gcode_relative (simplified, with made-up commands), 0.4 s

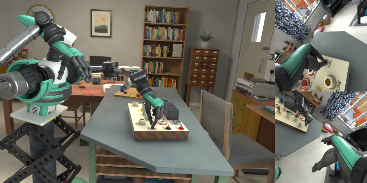R 343 -328 287, 1 0 -100, 100 0 1, 96, tips 15 -12 123, 21 106 124, 4 106 125, -13 107 122, -28 104 102. L 644 -172 78, 4 -4 -100, -86 50 -6, 0, tips 15 -38 124, 16 -54 125, 6 -44 66, -10 -42 59, -22 -40 54. Base. Camera 684 -1038 433, -13 96 -24, 99 15 5

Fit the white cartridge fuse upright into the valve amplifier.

T2 G91 G1 X0.2 Y-0.1 Z1.4
T2 M100 (thumb) -1.1 7.2 2.3
T2 M100 (index) -0.9 -6.6 1.9
